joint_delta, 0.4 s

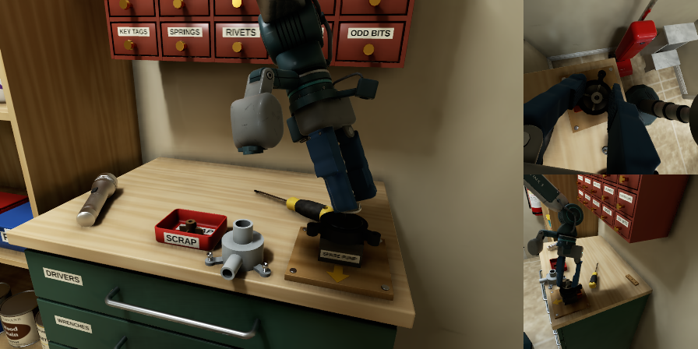R joints 41 49 87 -34 59 -58, 391 -475 107, -44 -25 -86, -60 80 7, 40. Torso joints 327. Camera 15 -307 284, 93 -13 -34, -13 -99 3

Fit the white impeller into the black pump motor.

R501512498499492504461
